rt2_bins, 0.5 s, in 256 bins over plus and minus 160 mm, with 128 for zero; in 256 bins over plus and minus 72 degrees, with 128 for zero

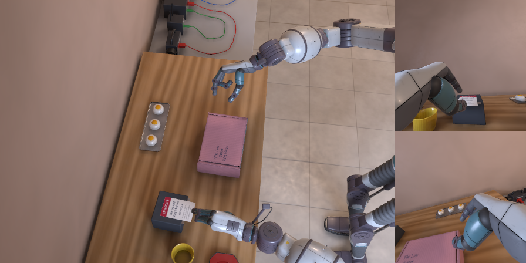R 739 -165 167, 28 64 -72, 92 -40 -1, 31, tips 21 23 153, 22 93 154, 8 54 92. L 773 326 115, 74 -39 -55, -66 -27 -70, 11, tips 21 -36 153, 23 -81 155, 9 -54 93. Base. Camera 696 956 1582, 7 -55 -83, -99 -12 -1

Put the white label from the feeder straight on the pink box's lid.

0 128 128 128 128 128 128 213 128 133 128 128 124 128 128 128 128 143 120 112 135 124 121 230 128 128 128 128 128 128 128 128 128 128 128 128
